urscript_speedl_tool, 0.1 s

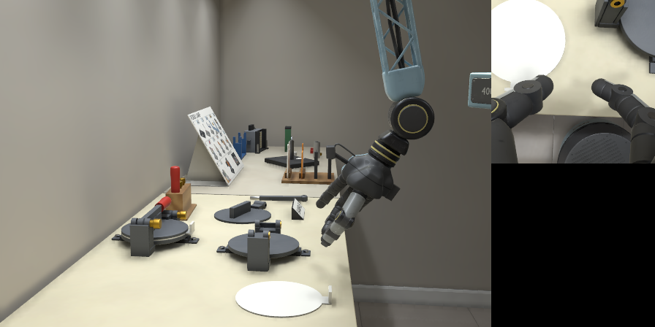R 172 335 1118, -53 84 7, 14 0 99, 44, tips 0 -35 176, 30 125 157, 0 32 178, -30 125 157. Camera 1345, 0 17 99, 100 0 0

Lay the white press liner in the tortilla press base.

speedl(in_tool([-0.035, -0.236, 0.078, 0.00, 0.00, 0.00]), a=5)
rq_move(180)
set_thumb([0.000, 0.000, 0.000])
set_index([0.000, 0.000, 0.000])
set_middle([0.000, 0.000, 0.000])
set_ring([0.000, 0.000, 0.000])
